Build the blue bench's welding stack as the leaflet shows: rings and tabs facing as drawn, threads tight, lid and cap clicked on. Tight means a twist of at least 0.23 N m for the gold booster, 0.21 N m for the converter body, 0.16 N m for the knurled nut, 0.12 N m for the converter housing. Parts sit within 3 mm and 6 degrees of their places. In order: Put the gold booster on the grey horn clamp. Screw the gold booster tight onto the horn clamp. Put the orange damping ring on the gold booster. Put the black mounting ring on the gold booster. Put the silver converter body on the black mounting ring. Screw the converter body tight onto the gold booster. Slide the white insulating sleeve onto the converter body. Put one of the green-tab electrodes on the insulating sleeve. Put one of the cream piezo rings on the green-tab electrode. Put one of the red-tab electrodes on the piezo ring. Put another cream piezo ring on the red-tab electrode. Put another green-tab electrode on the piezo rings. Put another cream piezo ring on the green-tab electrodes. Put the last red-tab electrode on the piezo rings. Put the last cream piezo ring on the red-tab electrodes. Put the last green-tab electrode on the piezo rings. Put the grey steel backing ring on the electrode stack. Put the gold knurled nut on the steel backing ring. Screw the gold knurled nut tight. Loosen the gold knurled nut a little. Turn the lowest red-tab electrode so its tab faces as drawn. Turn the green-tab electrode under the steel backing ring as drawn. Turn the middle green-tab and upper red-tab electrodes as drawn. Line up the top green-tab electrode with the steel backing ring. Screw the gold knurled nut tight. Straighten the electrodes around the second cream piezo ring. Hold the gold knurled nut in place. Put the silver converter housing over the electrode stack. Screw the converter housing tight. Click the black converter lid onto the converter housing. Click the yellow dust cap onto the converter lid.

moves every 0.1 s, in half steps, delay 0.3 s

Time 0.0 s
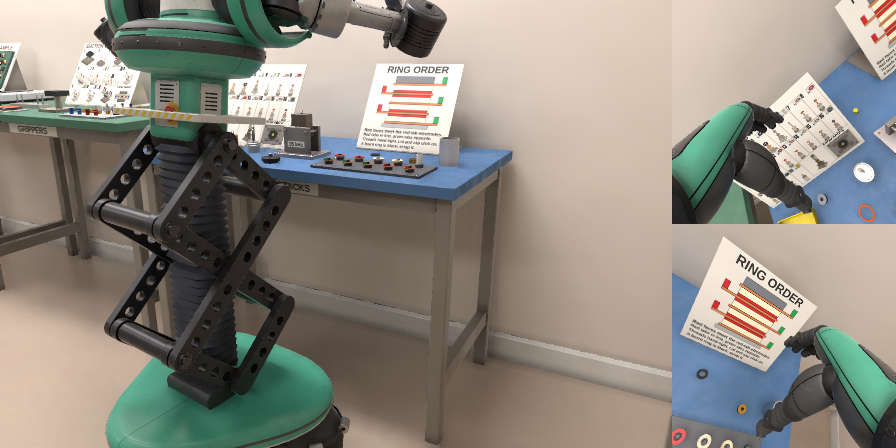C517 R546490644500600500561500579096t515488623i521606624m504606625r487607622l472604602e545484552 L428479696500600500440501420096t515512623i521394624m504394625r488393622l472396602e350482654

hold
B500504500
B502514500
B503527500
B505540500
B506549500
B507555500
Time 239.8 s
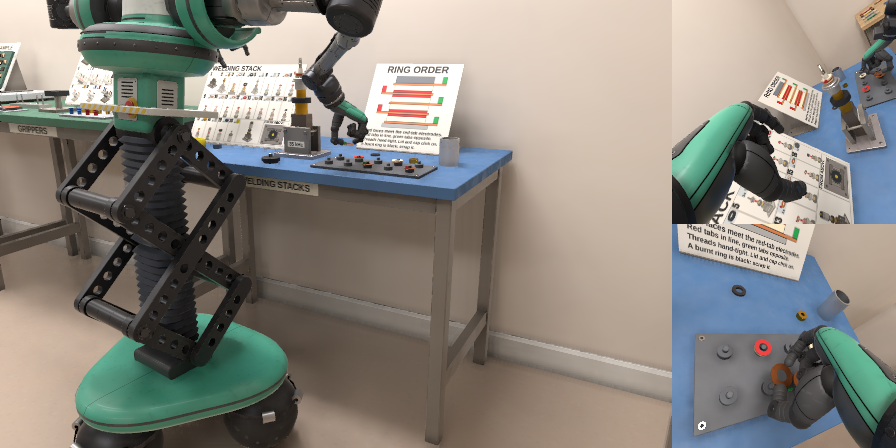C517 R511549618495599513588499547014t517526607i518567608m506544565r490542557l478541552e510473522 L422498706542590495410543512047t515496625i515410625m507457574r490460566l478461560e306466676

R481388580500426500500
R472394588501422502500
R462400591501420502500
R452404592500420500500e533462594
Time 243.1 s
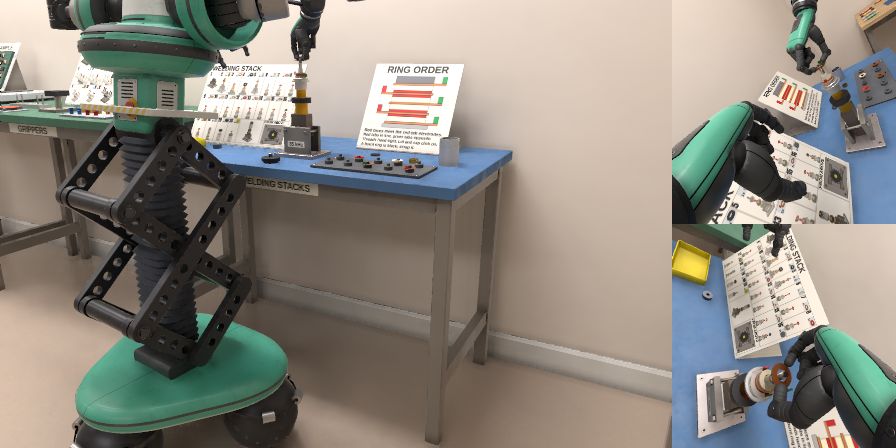C517 R478503668502600506462496592014t517526606i518567608m506544565r490543557l478541552e518457566 L422498706542591495410543512047t515496625i515410625m507457574r490460566l478461560e306466676

R500504500
R499504498
hold
hold
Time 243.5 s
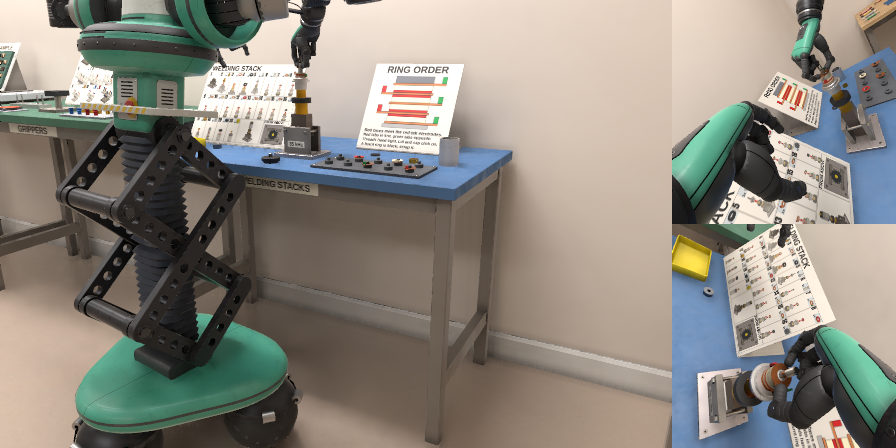C517 R478507668502600506462495592014t517526606i518567608m506545564r490543557l478541552e519459566 L422498706542590495410543512047t515496625i515410625m507457574r490460566l478461560e306465676

R499500498
R499498498
R500494500
R500492500
hold
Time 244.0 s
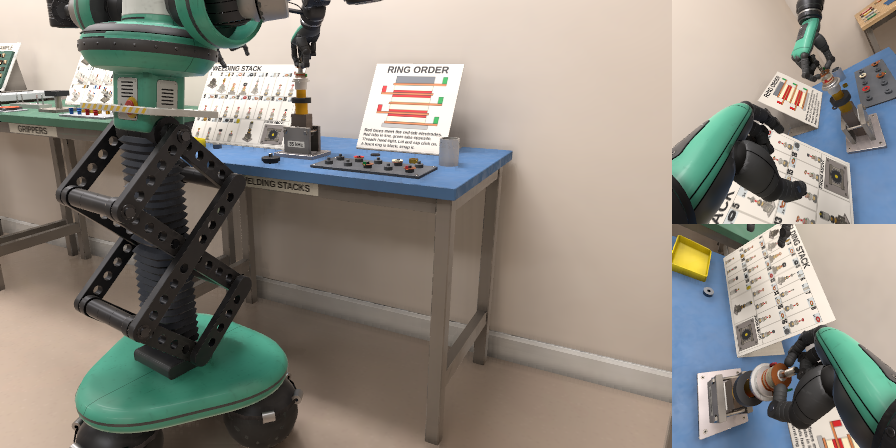C517 R478507668502600506462495592014t517526606i518567608m506545564r490543557l478541552e519459566 L422498706542590495410543512047t515496625i515410625m507457574r490460566l478461560e306465676

hold
hold
R500502500500498500500
R500506500502496499500
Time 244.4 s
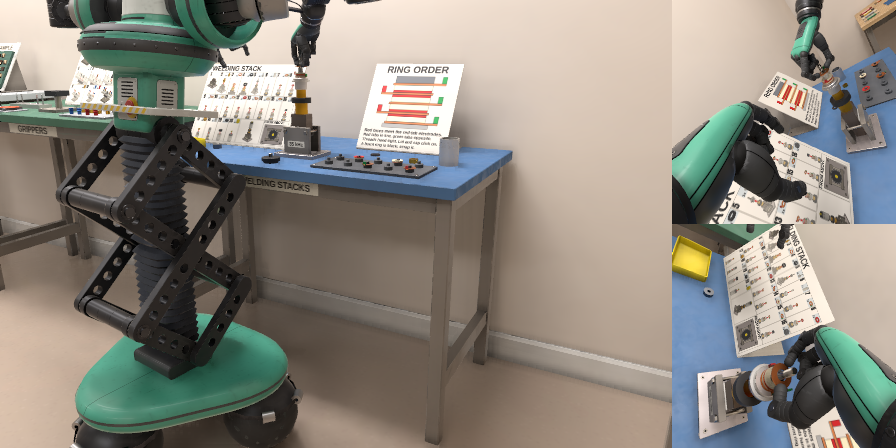C517 R478506668502600506462496592014t517526606i518567608m506544564r490543557l478541552e519458566 L422498706542590495410543512047t515496625i515410625m507457574r490460566l478461560e306465676

R500508500t499502499i501494497
R499506498
R499504498
hold
hold
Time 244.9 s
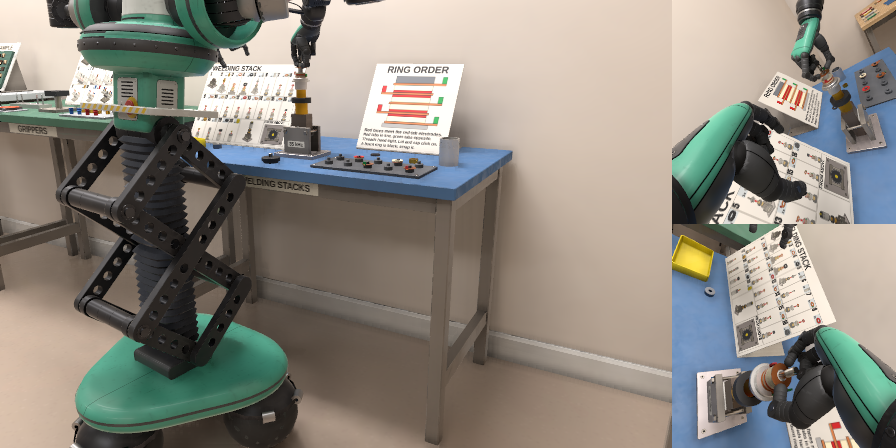C517 R478507668503600507460495592014t517526607i518566608m506544564r490543557l478541552e519459566 L422498706542590495410543512047t515496625i515410625m507457574r490460566l478461560e306465676

hold
hold
hold
R500504500
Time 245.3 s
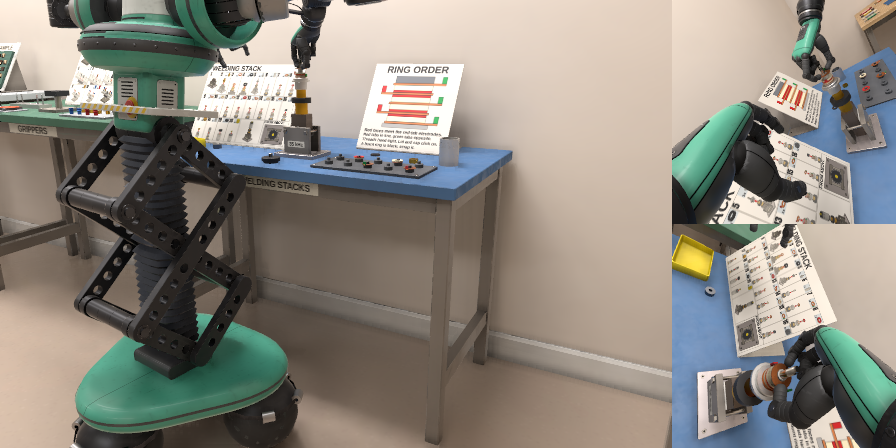C517 R478507668503600506461495592014t517526607i518566608m506545564r490543557l478541552e519459566 L422498706542590495410543512047t515496625i515410625m507457574r490460566l478461560e306465676

R500510500
R499512498
R499508498i500496498
R499504498t500501500i500499500
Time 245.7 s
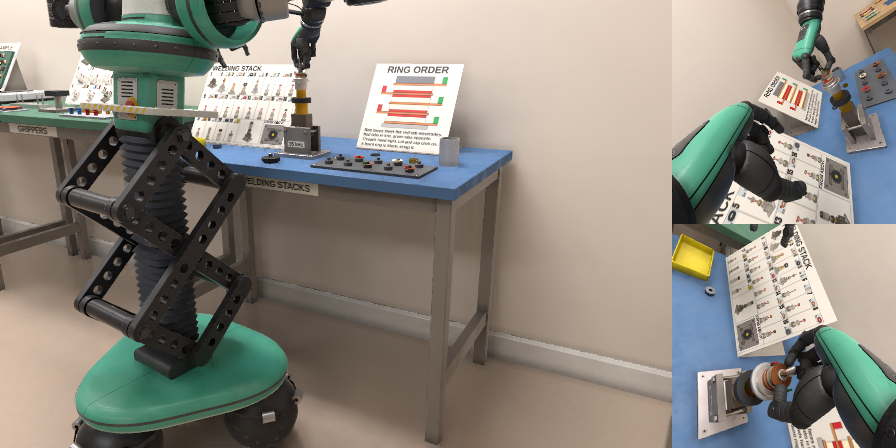C517 R478508668503600506461495592014t517526607i518566608m506545564r490543557l478541552e519460566 L422498706542590495410543512047t515496625i515410625m507457574r490460566l478461560e306465676

Rt500499500i500501500
Rt500498500
Rt500497500i500502500
Rt500497500i500503500
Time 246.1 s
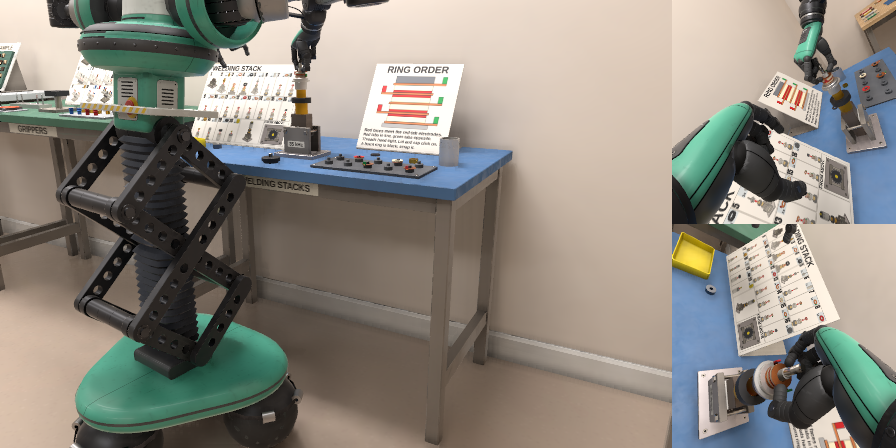C517 R478509668503600506461495592015t517526607i517567608m506544564r490543557l478541552e519460566 L422498706542591495410543512047t515496625i515410625m507457574r490460566l478461560e306465676

Rt500497500i500504500
hold
hold
hold
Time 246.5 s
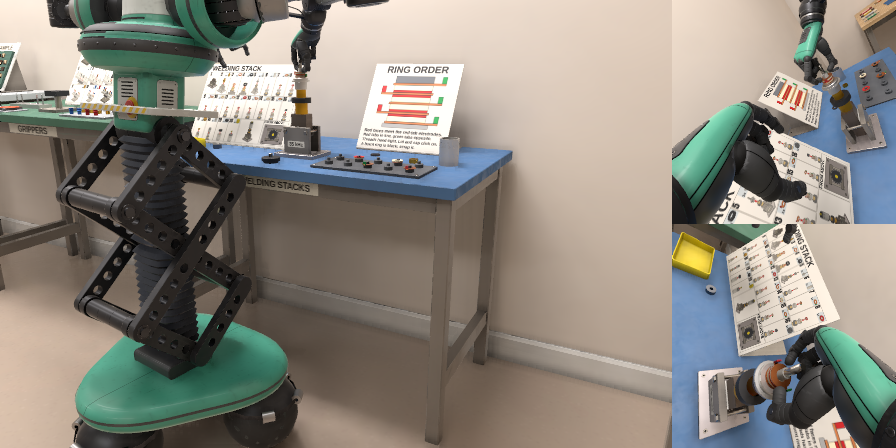C517 R478509668503600506461495592019t517523607i517569608m506544564r490543557l478541552e519460566 L422498706542591495410543512047t515496625i515410625m507457574r490460566l478461560e306465676

hold
R498484501
R500466500
R506458499
R519468496500500500500t499498500i499503500m500500502r500499502l500499501
R545498490499502503500t499497500i499504500m500499505l500500503
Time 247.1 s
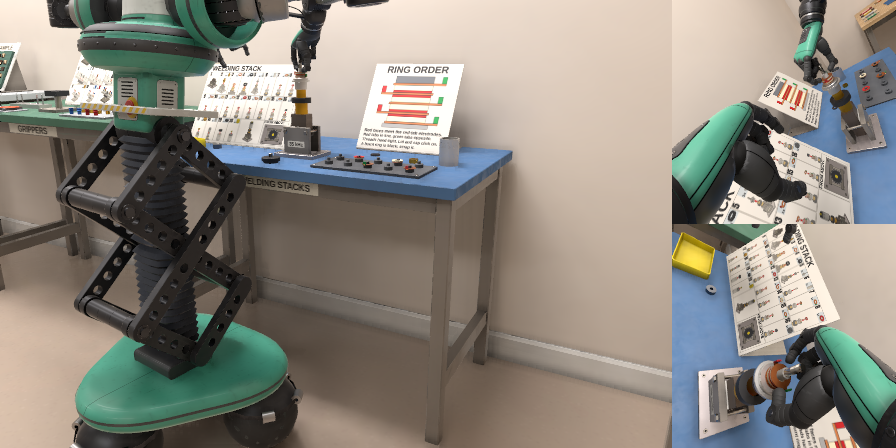C517 R478508668502600506461495592022t517521607i517572608m506544565r490543557l478541552e519459566 L422498706542591495410543512047t515496625i515410625m507457574r490460566l478461560e306465676

R571532480m500500506r501497504l501498505e504514463
R588562468496506505500m500500506r501497504l500499503
R592576456494508506500i500500499m500500504
R587586447493510508500m500500503r500500502l500500502
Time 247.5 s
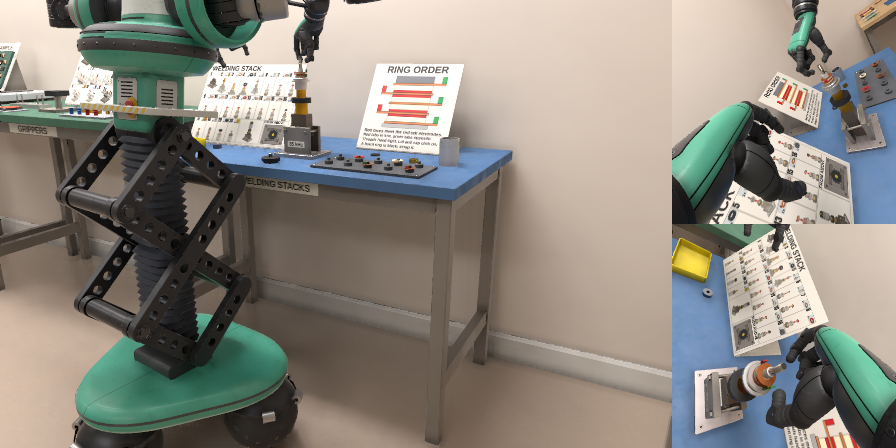C517 R484504667502600506461495592025t516519607i517575608m506544568r490542559l478541554e519460561 L422498706542590495410543512047t515496625i515410625m507457574r490460566l478461560e306465676

R582588441495510507500r499501504l501499503
R571590436495510507500m500500501
R564592431493512508500r500501502
R557592426493512508500
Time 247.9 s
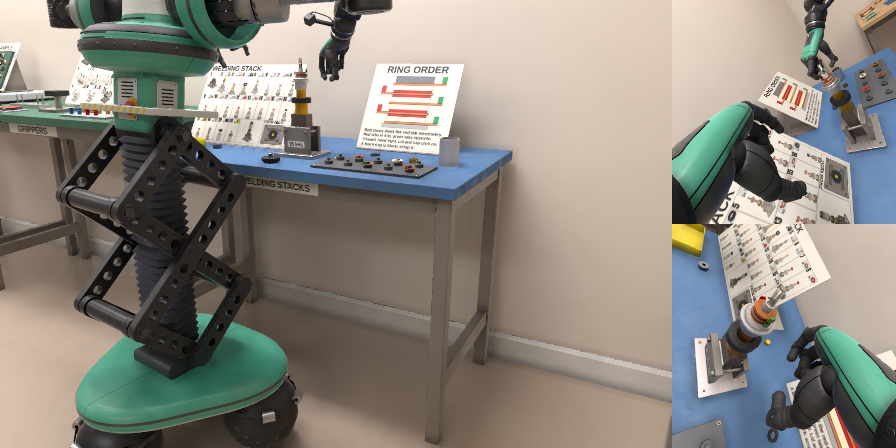C517 R500518659498600503466497594026t516518607i517575607m506544573r491539563l478540557e520466553 L422498706542590495410543512047t515496625i515410625m507457574r490460566l478461560e306465676

R548594424493510508500
R538592425495508507500e489514460
R529588435497506506500e491512473
R516566456499504503500e494506482
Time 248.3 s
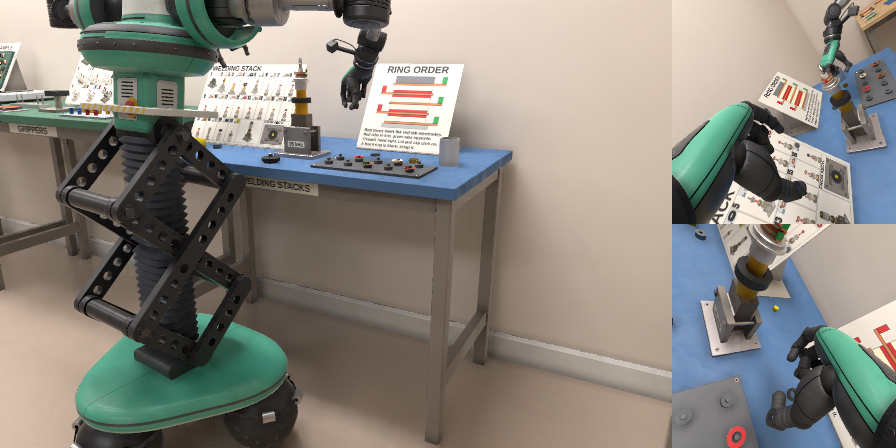C517 R515539643491600499474499597026t516518607i517575607m506544574r490540566l479539560e517473539 L422498706542590495410543512047t515496625i515410625m507457574r490460566l478461560e306465676

R507546475e498510497
R500520493500502500500
hold
R500500500
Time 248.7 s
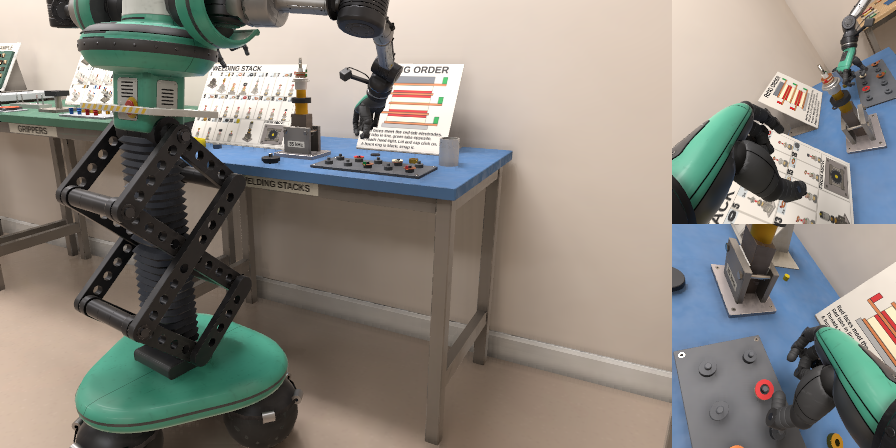C517 R519556631487599497478500598026t516518607i517575607m506544574r490540566l479539560e516475535 L422498706542591495410543512047t515496625i515410625m507457574r490460566l478461560e306465676

hold
R500500500t500503499i500498500
R500508500t500501499i500499500
R500520500t500504499i500497499m500500498r500500498l500501498
R500534500t500503500i500497500m500500501r499500500l500501500
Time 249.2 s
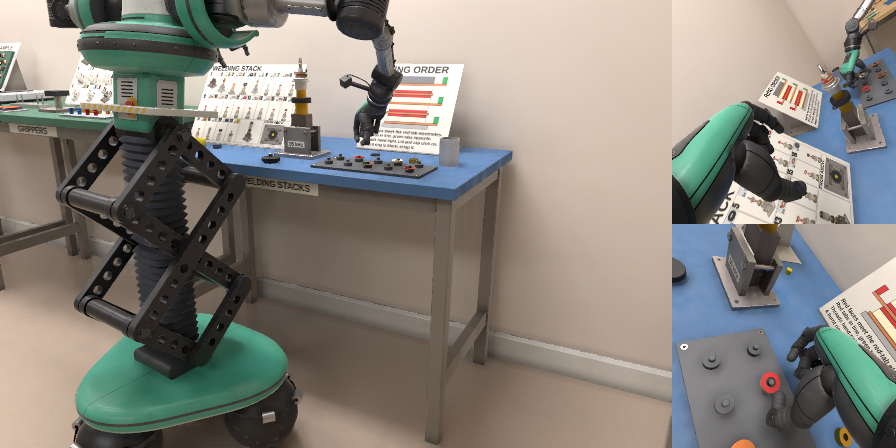C517 R520557630487599497479500598026t516518607i517575607m506544574r490540566l479539560e516475535 L422498706542590495410543512047t515496625i515410625m507457574r490460566l478461560e306465676

R500542500t500501500i500499500m500499500
R500536500i500499501m500500501r500500501l500499501
R500524500t501503501i501496501
hold
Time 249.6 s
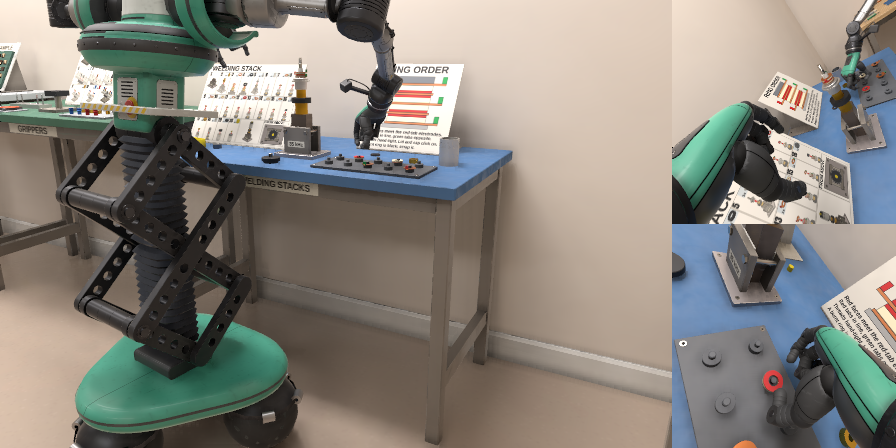C517 R520562630487599497479500598021t516522606i517572607m506544574r490540565l479540559e516477537 L422498706542590495410543512047t515496625i515410625m507457574r490460566l478461560e306465676

Rt501504500i501495500
Rt500503500i500495500
Rt500503500i500495500
Rt500498500i500499500
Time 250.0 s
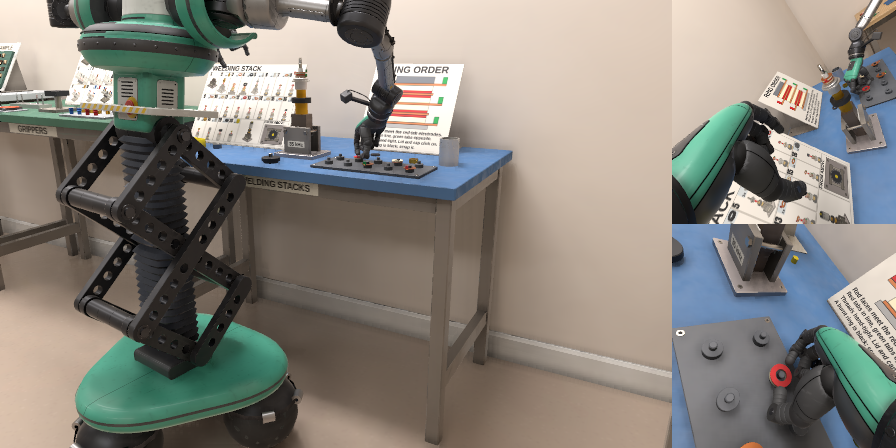C517 R520567630487599497479500598016t517524607i518568608m506544574r490540566l478539560e516479538 L422498706542590495410543512047t515496625i515410625m507457574r490460566l478461560e306465676

Rt500501498i500498498m500500499r500500499l501500499
Rt500503498i500497498m500500497r500500497l501500497
Rt500503499
Rt500503499i501495499m500500497r500500497l501500497
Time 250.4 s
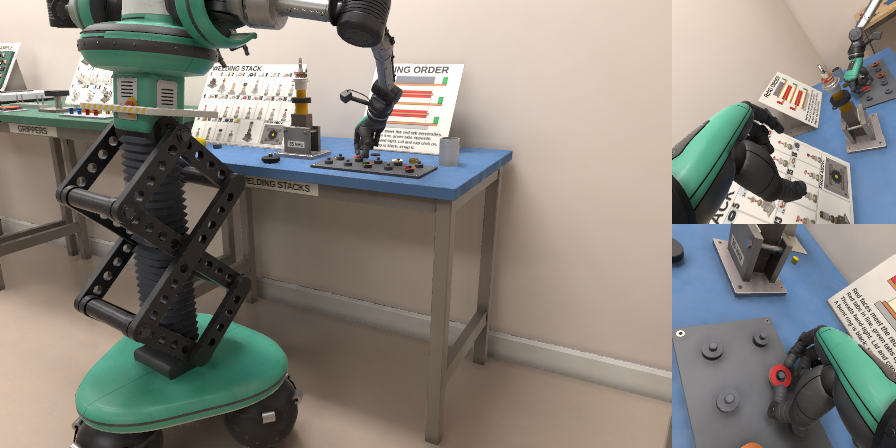C517 R520567630487599497479500598014t517525606i518565608m506544574r490540566l479539559e516479538 L422498706542590495410543512047t515496625i515410625m507457574r490460566l478461560e306465676

Rm500500497r500500497
Rm500500497r500500497l500500498
Rm500500497r500500497l500501498
hold
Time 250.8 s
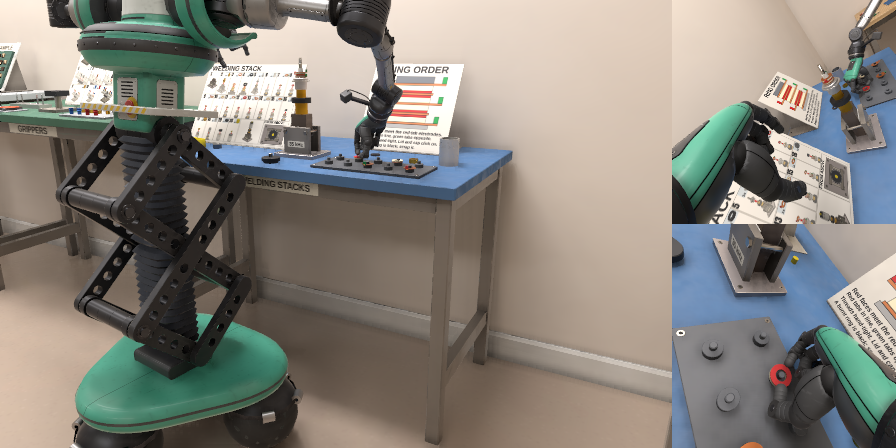C517 R520567630487599497479500598013t517526607i518565608m506544571r490540562l479539556e516479538 L422498706542590495410543512047t515496625i515410625m507457574r490460566l478461560e306465676

R499494498m500500497r500501498l500501498
R498484501
R498466501
R498446501m500501499r499501499l500501499
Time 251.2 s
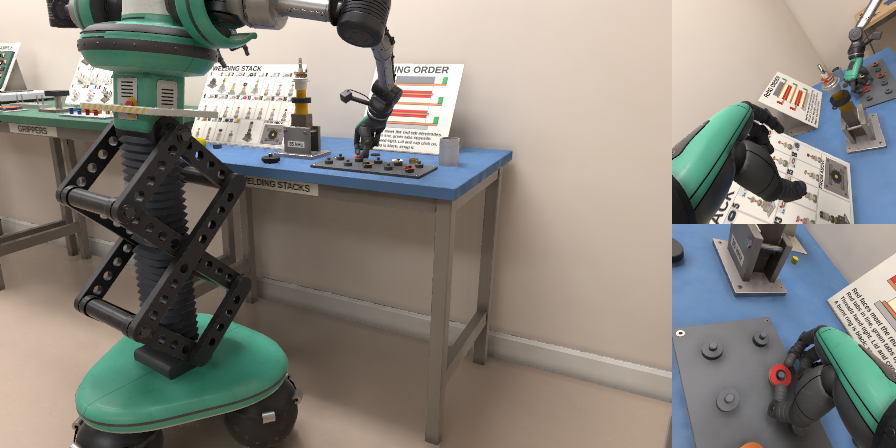C517 R520566630487599497479500598013t517526607i518565608m506544567r490540559l479540553e516478538 L422498706542590495410543512047t515496625i515410625m507457574r490460566l478461560e306465676

R494416506500504500500
R488390511500508500500
R477376520500514500500
R466376529498518501500
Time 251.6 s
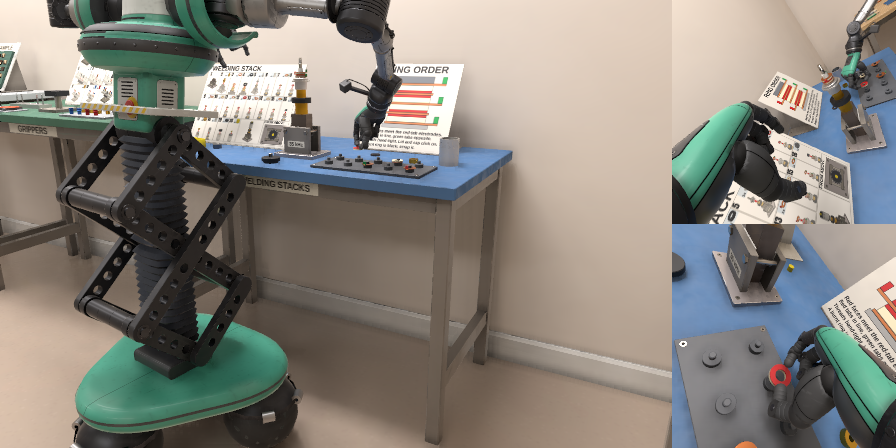C517 R519556631487599497480500598013t517526607i518565608m506545565r490541558l478541552e516475534 L422498706542590495410543512047t515496625i515410625m507457574r490460566l478461560e306465676

R457382538498522501500
R450386545498526501500e507472512
R442392552500526500500
R436396558500526500500
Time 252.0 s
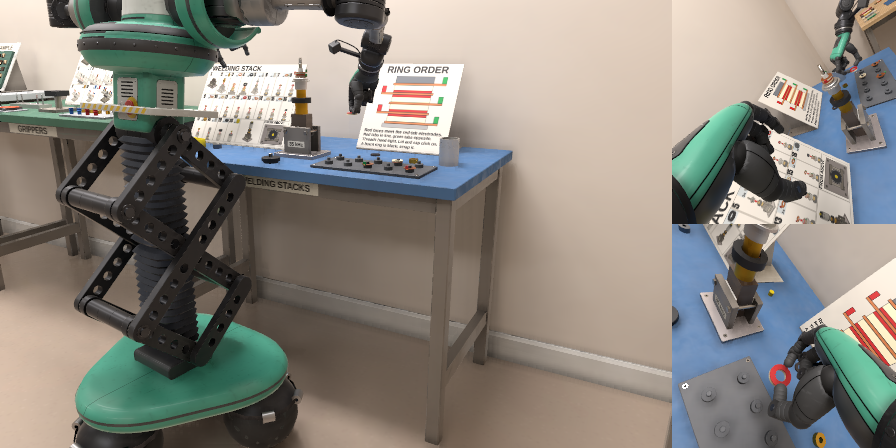C517 R514533635487599499490500599013t517527607i518565608m506545564r490541557l478541552e515472530 L422498706542590495410543512047t515496625i515410625m507457574r490460566l478461560e306465676

R431404561501528502500
R429410564501528502500
R423418567501524502500e511454591
R419426572500522500500
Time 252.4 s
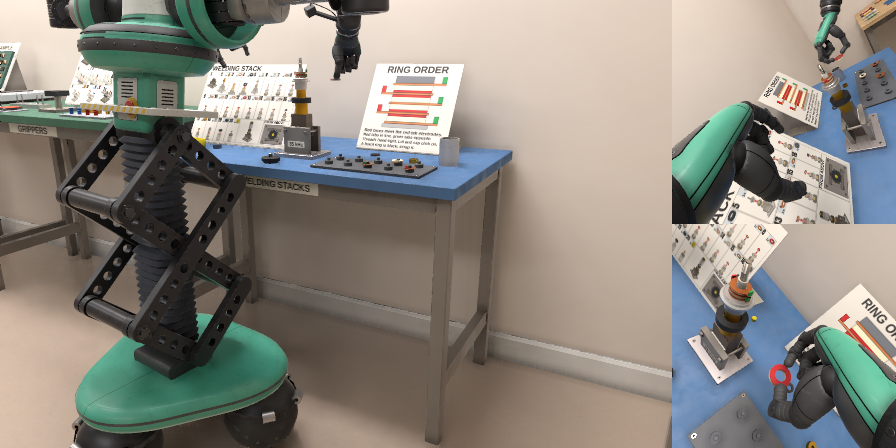C517 R500509648487599502511500599013t517527607i518565608m506545564r490541557l478541552e517465539 L422498706542591495410542512047t515496625i515410625m507457574r490460566l478461560e306465676

R423448567500518500500
R433474560500514500500
R456502539
R479520519
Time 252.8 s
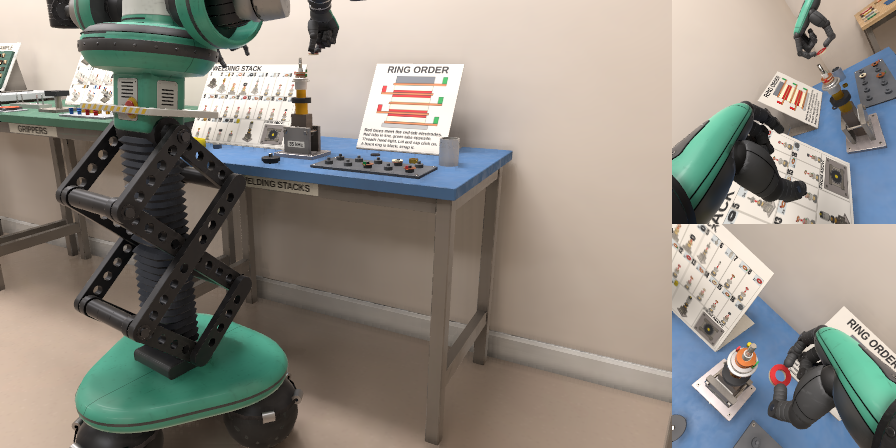C517 R484494662487599504527499596013t517527607i518565608m506545564r490541557l478541552e519456559 L422498706542591495410542512047t515496625i515410625m507457574r490460566l478461560e306465676

R495518503
R499508498501502502500
hold
R500500500500500500500
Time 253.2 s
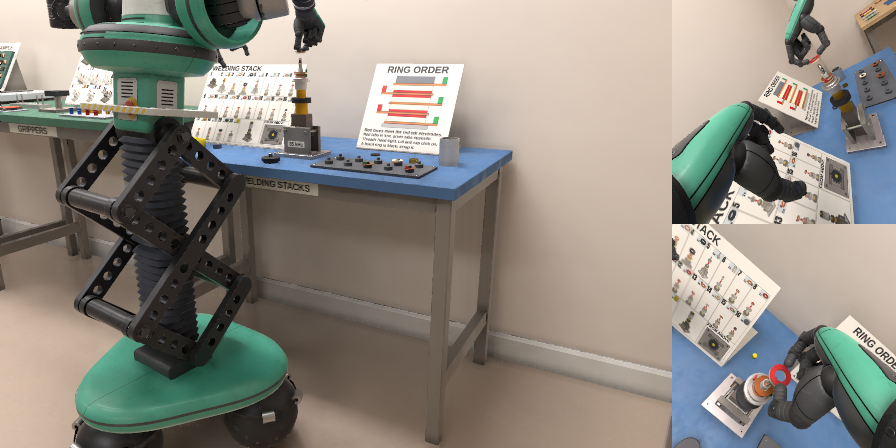C517 R478496668487599504530500596013t517527607i518565608m506545564r490541557l478541552e518455567 L422498706542591495410543512047t515496625i515410625m507457574r490460566l478461560e306465676

hold
hold
R500510500503500501500
R500522500e501502495
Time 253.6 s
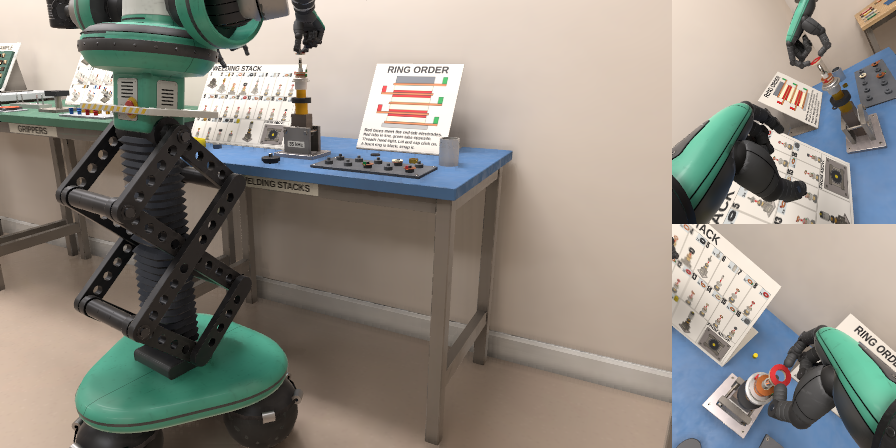C517 R478496668487599505530499595013t517527607i518565608m506545564r490541557l478541552e518455567 L422498706542590495410543512047t515496625i515410625m507457574r490460566l478461560e306465676

R499536498
R498542501
R498540501
R500528500
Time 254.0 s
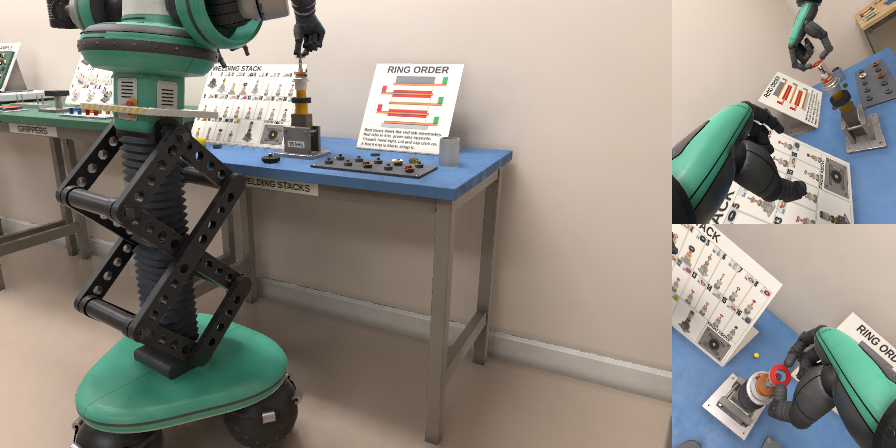C517 R478501668487599506530498595013t517527607i518565608m506545564r490541557l478541552e518456566 L422498706542590495410543512047t515496625i515410625m507457574r490460566l478461560e306465676

hold
R499504498
hold
hold
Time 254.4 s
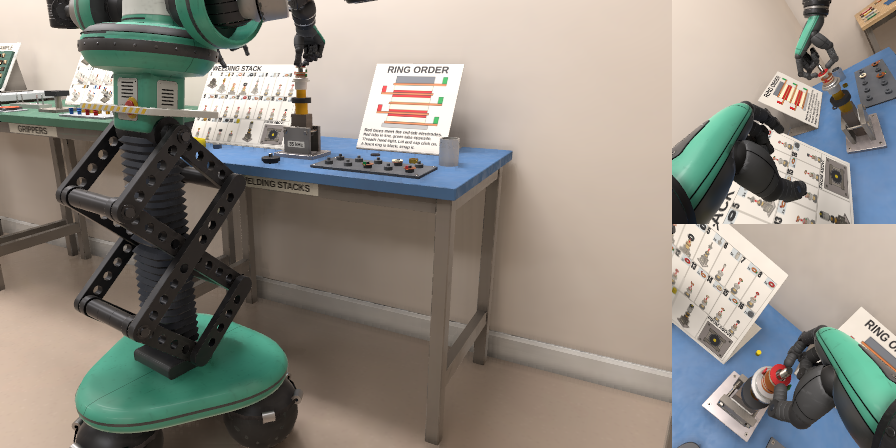C517 R478506668487599506530498595013t517527607i518566609m506545564r490541557l478541552e518458567 L422498706542590495410543512047t515496625i515410625m507457574r490460566l478461560e306465676

hold
R500500500
R500496500
R500494500
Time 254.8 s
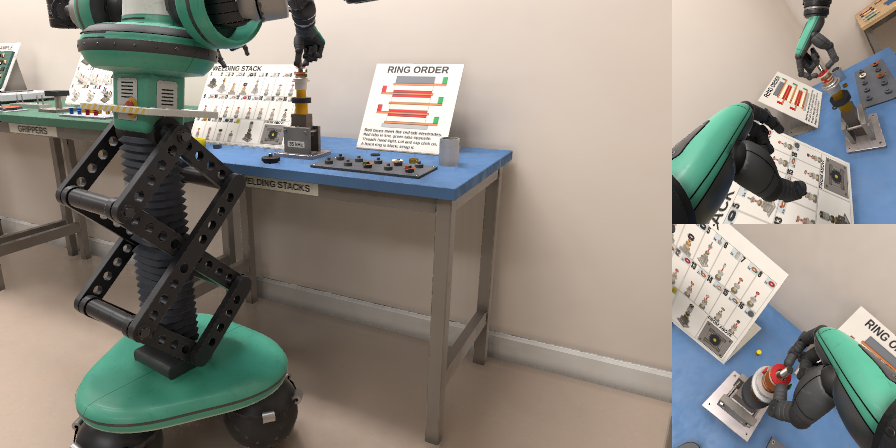C517 R478506668487599506530498595013t517527606i518566609m506545564r490541557l478541552e518458567 L422498706542590495410543512047t515496625i515410625m507457574r490460566l478461560e306465676

R500492500
hold
hold
hold
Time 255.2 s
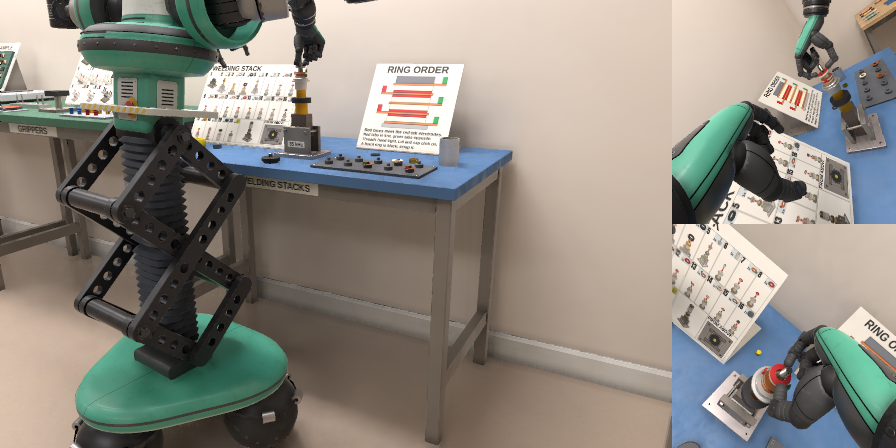C517 R478506668487599506530498595013t517527607i518566609m506545564r490541557l478541552e518458567 L422498706542591495410543512047t515496625i515410625m507457574r490460566l478461560e306465676

R499502498506500499500
R499506498510500497500
R500508496508500498500
R501506497
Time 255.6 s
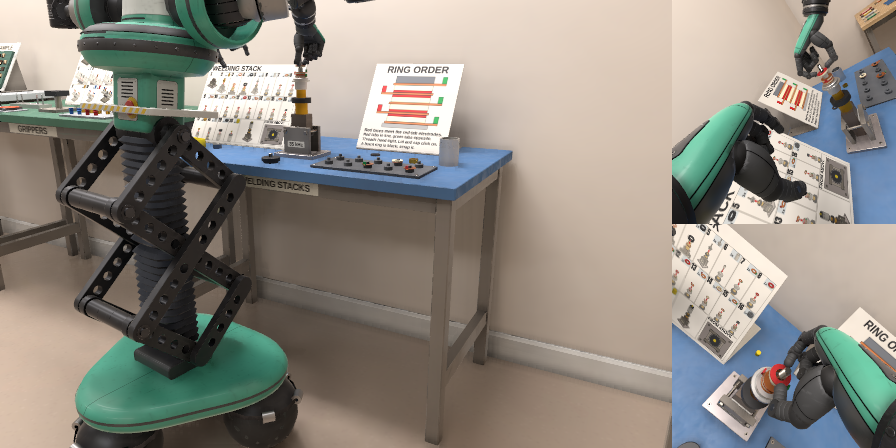C517 R478505668487599506530498595013t517527607i518566609m506545564r490541557l478541552e518458567 L422498706542590495410543512047t515496625i515410625m507457574r490460566l478461560e306465676

R500504500502500499500
hold
hold
R499500498
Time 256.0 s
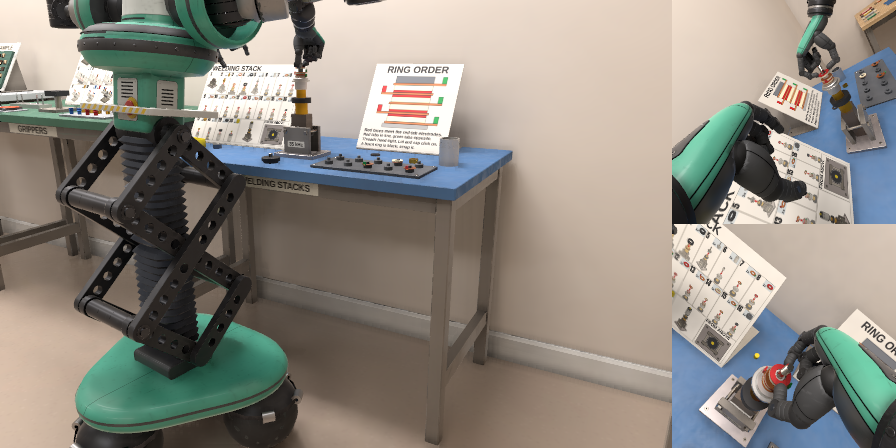C517 R478507668488599511530493595013t517527607i518566609m506545564r490541557l478541552e519459565 L422498706542590495410543512047t515496625i515410625m507457574r490460566l478461560e306465676

hold
R502504499
R500506500
R500508500
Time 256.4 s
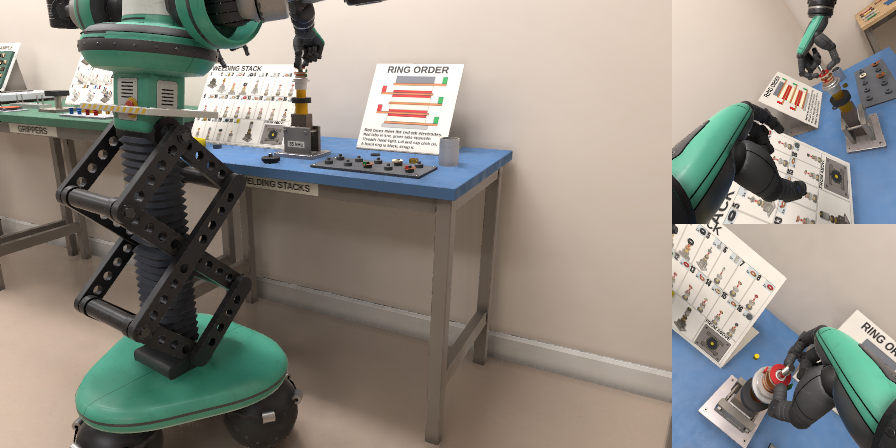C517 R478507668489599511530493595013t517527607i518566609m506545564r490541557l478541552e519459565 L422498706542590495410543512047t515496625i515410625m507457574r490460566l478461560e306465676

R500508500t499501499i501495497r500501500
Rt500501500i500498499
Rt500499500i500501500r500499500
Rt500499500r500499500
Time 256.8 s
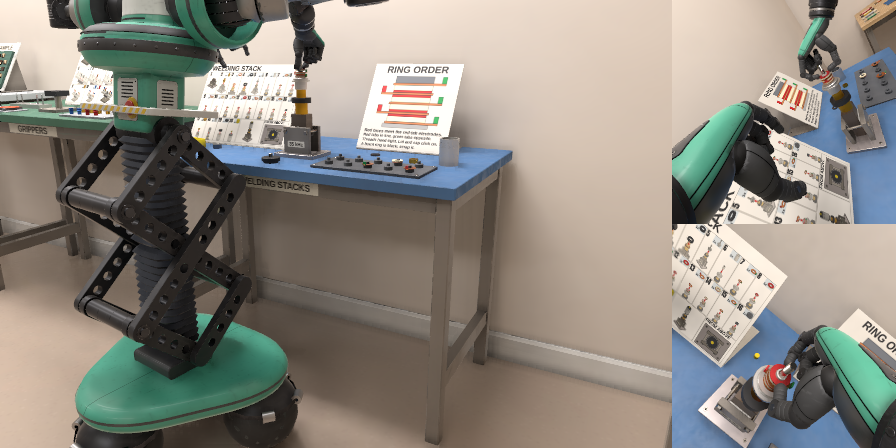C517 R478508668489599511530493595013t517527607i518566609m506545564r490541557l478541552e519460565 L422498706542590495410543512047t515496625i515410625m507457574r490460566l478461560e306465676

Rt500498500i500503501
Rt499496500i499506500m500499504r500500502l500499502
Rt499497499i499505499m500500506r500498503l501497503
Rm500499507r500499505l500499505
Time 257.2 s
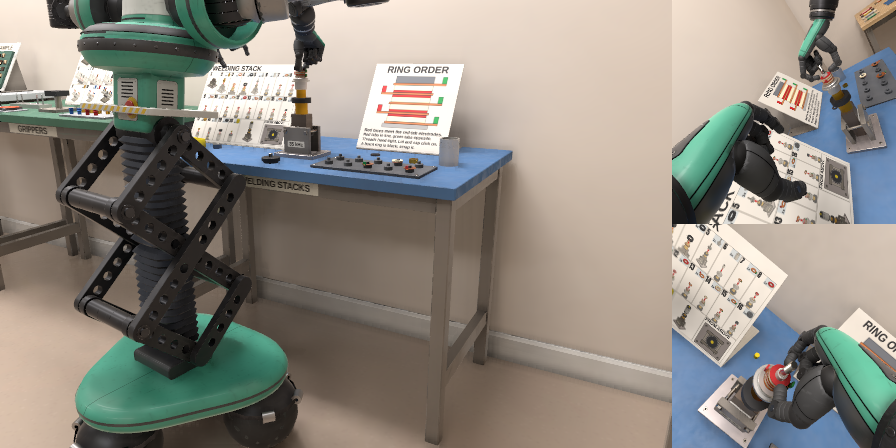C517 R478509668489599511530493595015t517525607i518567609m506545564r490541558l478541552e519460565 L422498706542590495410543512047t515496625i515410625m507457574r490460566l478461560e306465676

Rm500500505r500500504
Rm500500503r500500503l500500502
Ri500499500m500500502r500500502l501500502
Rr500500502
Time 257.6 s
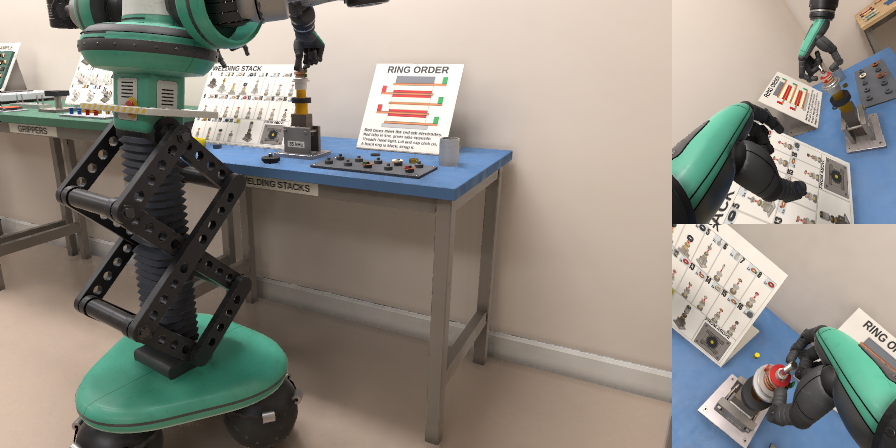C517 R478509668489599511530493595020t516522606i517572608m506544572r490540563l478539557e519460565 L422498706542590495410543512047t515496625i515410625m507457574r490460566l478461560e306465676

Rl501500502
R499496498r500500502
R499482498l500500501
R502466499
R510464490
R523476475t500497500i500503500
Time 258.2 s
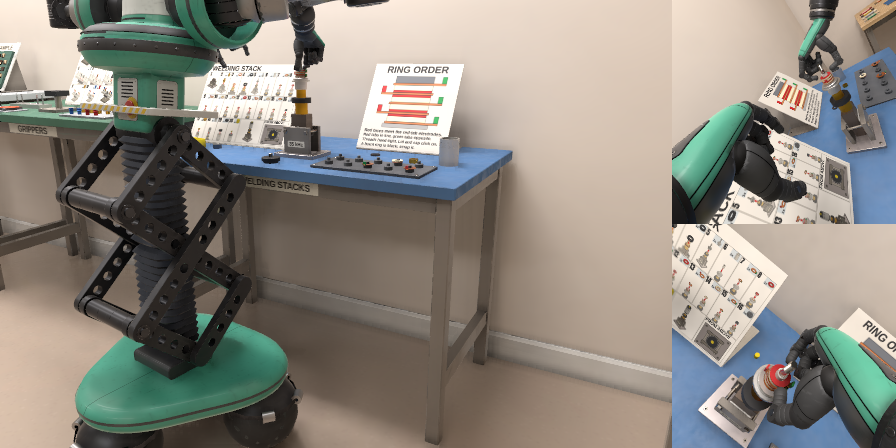C517 R478508668489599511530493595020t516522606i517571608m506544574r490540566l479539559e519460565 L422498706542590495410543512047t515496625i515410625m507457574r490460566l478461560e306465676

R546504452498494501500t500495501i499506500e503506429
R570528430498488501500 Le503498501
R585546414498482501500t500498500
R587554411498476501500
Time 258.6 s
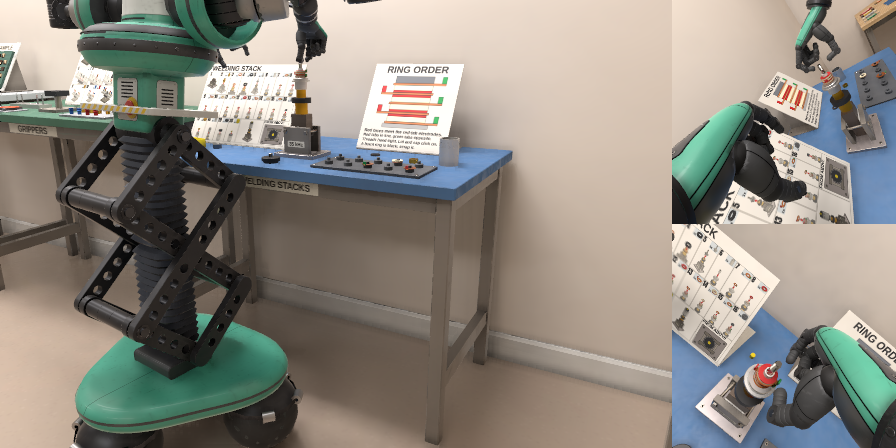C517 R483503663488599511529493596024t516520606i517574608m506544574r490540566l479539560e519459557 L422498706542590494410543512047t515496625i515410625m507457574r490460566l478461560e306465676

R588556412498470501500
R588558412497466499500
R588560412497462499500
R588562412497460499500
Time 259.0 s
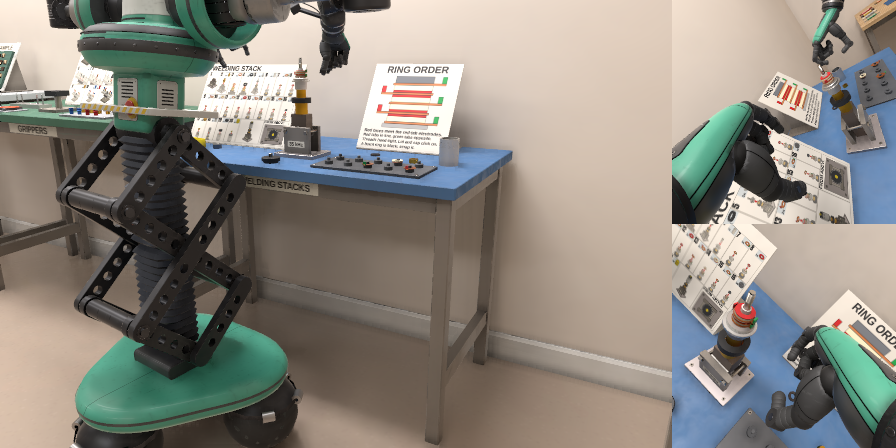C517 R500514645487599507513494599027t516518606i516577608m506544574r490540566l479539560e516466533 L422498706542590495410543512047t515496625i515410625m507457574r490460566l478461560e306465676

R586564413496460500500
R585564414496460498500
R586566416496460498500
R585568414496462498500
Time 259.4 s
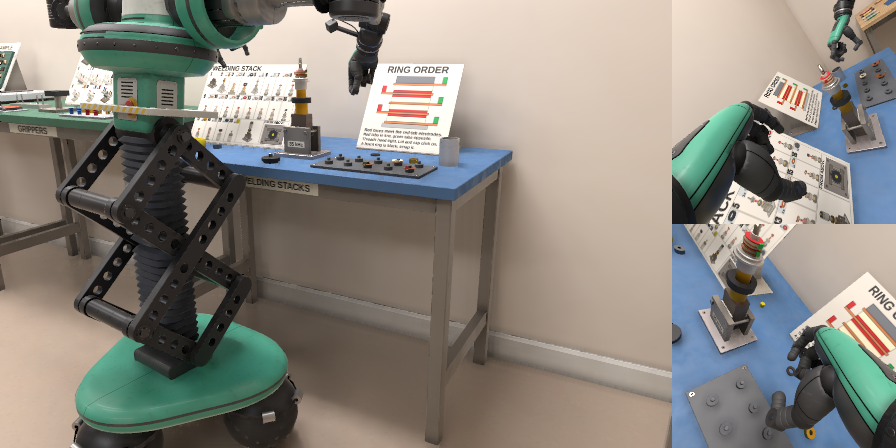C517 R518527626485599501486497599027t516518606i516577608m506544574r490540566l479539560e511470522 L422498706542590495410543512047t515496625i515410625m507457574r490460566l478461560e306465676

R582570418497464499500
R580572419499468498500
R574576425498474497500e516510532
R565574433498478497500e518508538
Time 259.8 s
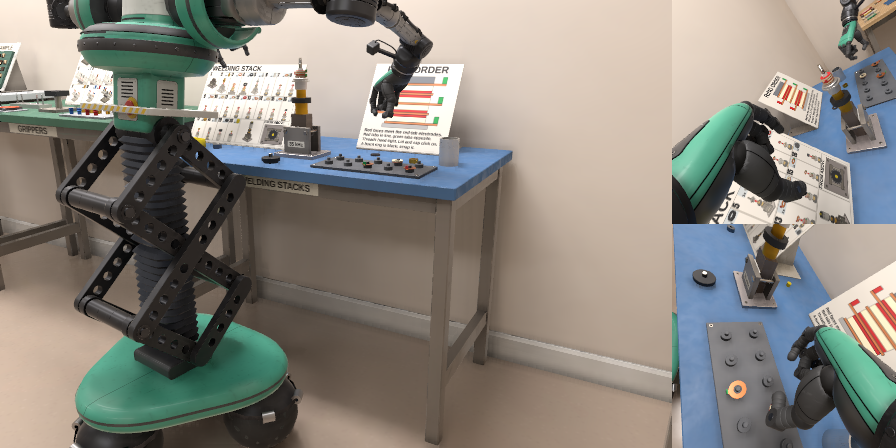C517 R536541608487599496461499592027t516518606i516577608m506544574r490540566l479539560e511471523 L422498706542590495410543512047t515496625i515410625m507457574r490460566l478461560e306465676

R546558455498486497500
R525544476
R510524490499498498500
hold
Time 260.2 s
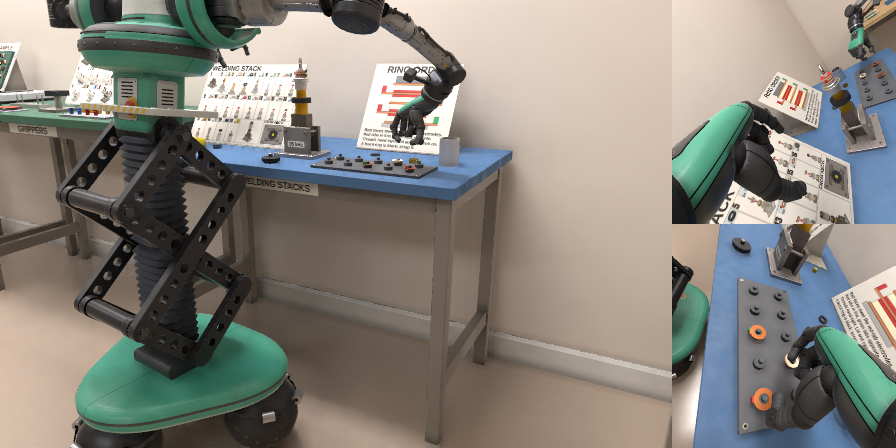C517 R548554596488599493448500585027t516518606i516577608m506544574r490540566l479539560e514473528 L422498706542591495410543512047t515496625i515410625m507457574r490460566l478461560e306465676

hold
hold
R500508500t500505500i500495500
R500520500
R500534500
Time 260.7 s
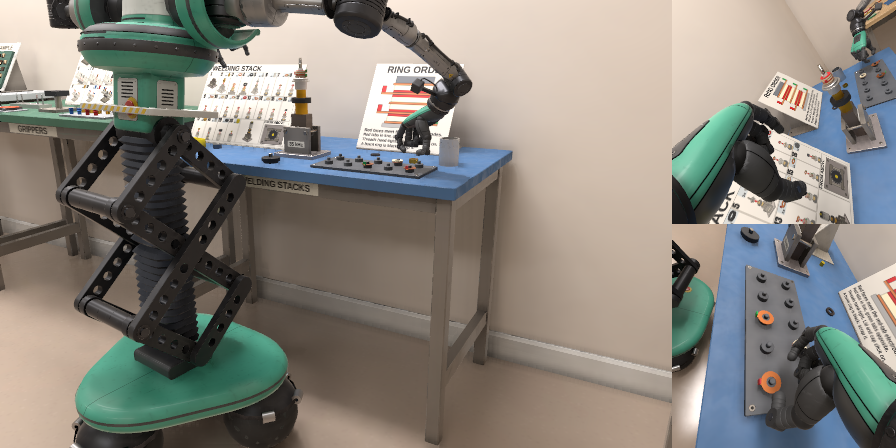C517 R550558594489599493446500584027t516518606i516577608m506544574r490540566l479539560e515474531 L422498706542590495410543512047t515496625i515410625m507457574r490460566l478461560e306465676

R500542500t500499500r500500499
R498536501t500501500i500497499m500500497r500500497l500500498
R500522500i500496500m500500501r500501500l501500500
R500510500t501504500i501495500m500500501r500500501
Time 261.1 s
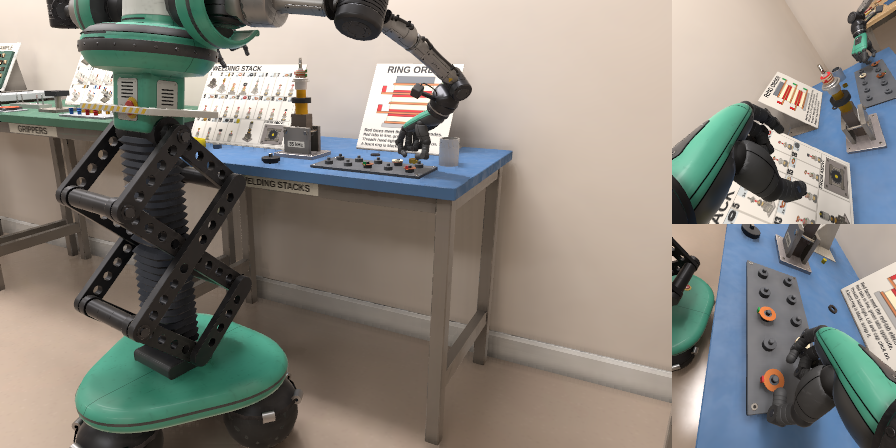C517 R550563594489599493446500584020t516522606i517572608m506544574r490540566l479539560e516477534 L422498706542590495410543512047t515496625i515410625m507457574r490460566l478461560e306465676

R500502500t501504500i501495500l500500501
Ri501495500
Rt500499500i500499500
Rt500501499i500498499m500500499r500501499l500500499
